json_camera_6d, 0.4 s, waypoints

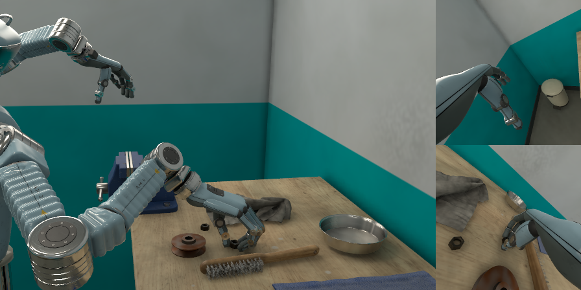R 38 214 1023, -3 96 28, 100 2 4, 16, tips 16 72 127, 25 105 127, 6 106 127, -11 101 122, -28 104 106. L -317 -151 1408, -3 96 27, -54 21 -82, 108, tips 16 -23 126, 25 -155 127, 6 -155 127, -11 -156 122, -28 -156 103. Camera 500, 3 -96 -27
{"right": {"position": [0.038, 0.214, 1.023], "rotation": [-0.031, -0.278, 0.960, 0.999, 0.022, 0.039], "gripper": 0.016, "thumb": [0.016, 0.072, 0.127], "index": [0.025, 0.105, 0.127], "middle": [0.006, 0.106, 0.127], "ring": [-0.011, 0.101, 0.122], "little": [-0.028, 0.104, 0.106]}, "left": {"position": [-0.317, -0.151, 1.408], "rotation": [0.843, 0.167, -0.512, -0.538, 0.213, -0.816], "gripper": 0.108, "thumb": [0.016, -0.023, 0.126], "index": [0.025, -0.155, 0.127], "middle": [0.006, -0.155, 0.127], "ring": [-0.011, -0.156, 0.122], "little": [-0.028, -0.156, 0.103]}}

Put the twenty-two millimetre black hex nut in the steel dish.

{"right": {"position": [0.045, 0.169, 1.011], "rotation": [-0.039, -0.273, 0.961, 0.999, 0.003, 0.041], "gripper": 0.001, "thumb": [0.016, 0.078, 0.124], "index": [0.025, 0.101, 0.127], "middle": [0.006, 0.100, 0.127], "ring": [-0.011, 0.098, 0.123], "little": [-0.028, 0.101, 0.106]}, "left": {"position": [-0.316, -0.151, 1.408], "rotation": [0.843, 0.167, -0.512, -0.538, 0.213, -0.816], "gripper": 0.108, "thumb": [0.016, -0.023, 0.126], "index": [0.025, -0.155, 0.127], "middle": [0.006, -0.155, 0.127], "ring": [-0.011, -0.156, 0.122], "little": [-0.028, -0.156, 0.103]}}
